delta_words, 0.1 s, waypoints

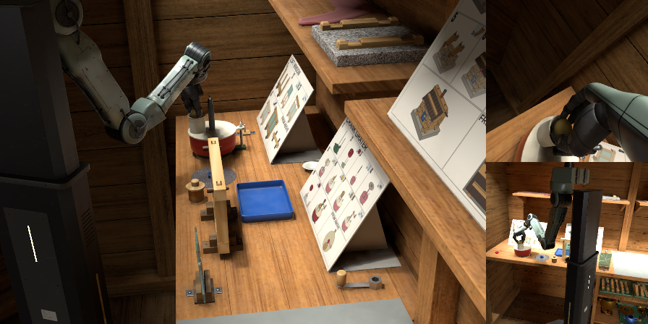R -205 784 2021, 16 98 7, -43 0 90, 32, tips 20 27 149, 31 77 150, 8 79 150, -13 51 67. Base. Camera 954, -2 44 90, 100 4 0

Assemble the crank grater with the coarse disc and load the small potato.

R right 1 near 1 cw 1 open 4t500498500i500503500m500503500r500499501 B500500500
